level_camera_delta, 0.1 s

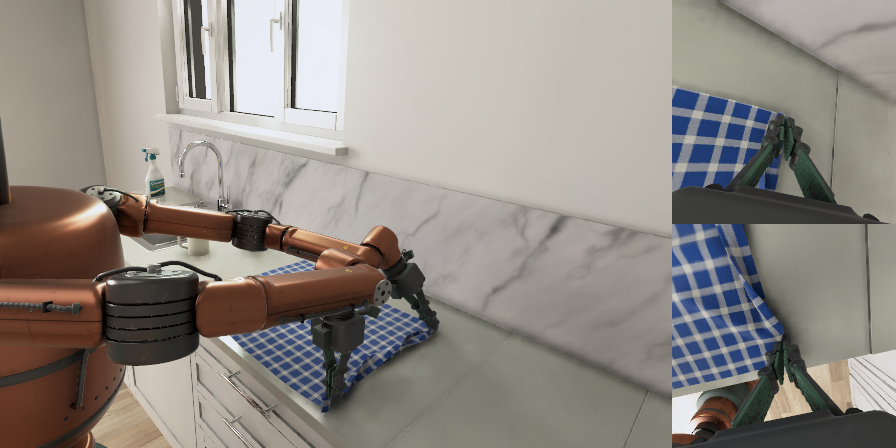R 23 585 696, 0 100 0, 71 0 -70, 2. L 280 578 974, 59 81 5, 58 -38 -72, 3. Camera 1524, 1 31 95, 100 -5 0

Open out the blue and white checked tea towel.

R501504496499501500506 L503501497500500498504
